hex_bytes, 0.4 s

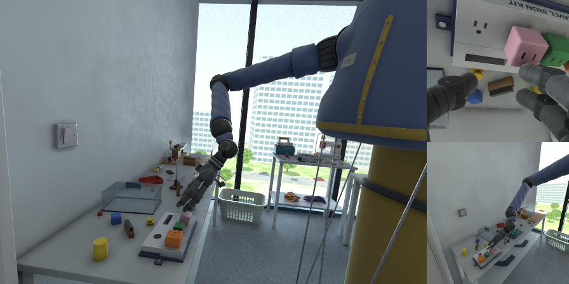R -88 350 734, -59 79 -17, 14 -11 -98, 43, tips 0 -34 177, 15 32 178, -15 32 178. Base. Camera 464, 1 15 99, 100 -7 0

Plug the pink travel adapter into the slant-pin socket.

8488038327F97F6804B7C800800800800800800800800800800800800
